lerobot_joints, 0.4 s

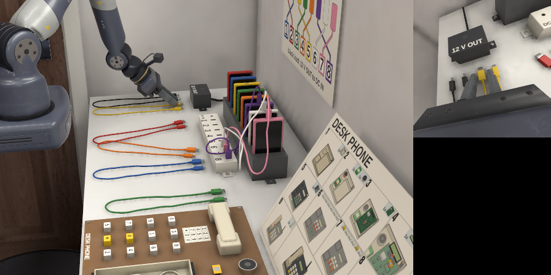R joints -39 57 109 53 -36 -15, 484 212 820, 71 -2 -70, -3 -100 -1, 26. Torso joints 532. Base. Camera 312 -1496 1535, 14 88 -44, 99 -17 -1
{"j1.pos": -39.1, "j2.pos": 56.9, "j3.pos": 109.0, "j4.pos": 52.7, "j5.pos": -35.6, "j6.pos": -15.2, "grip.pos": 23, "t1.pos": 531.6, "forward.pos": 0.0, "left.pos": 0.0, "turn_left.pos": 0.0}

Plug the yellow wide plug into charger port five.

{"j1.pos": -38.9, "j2.pos": 57.7, "j3.pos": 108.5, "j4.pos": 52.4, "j5.pos": -35.3, "j6.pos": -14.9, "grip.pos": 0, "t1.pos": 531.5, "forward.pos": 0.0, "left.pos": 0.1, "turn_left.pos": 0.0}
